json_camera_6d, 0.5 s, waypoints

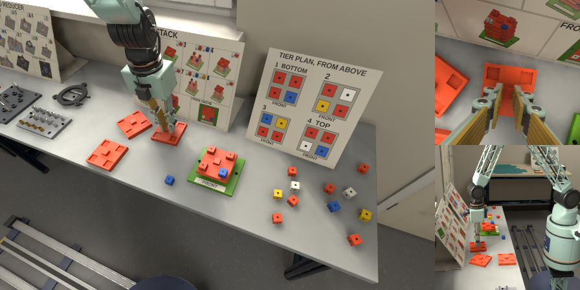R -179 -70 771, 4 59 81, 95 23 -22, 19. Camera 619, -4 -59 -81
{"arm": {"position": [-0.179, -0.070, 0.771], "rotation": [0.317, -0.774, 0.547, 0.947, 0.233, -0.220], "gripper": 0.019}}

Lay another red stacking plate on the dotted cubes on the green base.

{"arm": {"position": [-0.134, -0.074, 0.696], "rotation": [0.325, -0.775, 0.542, 0.945, 0.239, -0.225], "gripper": 0.011}}
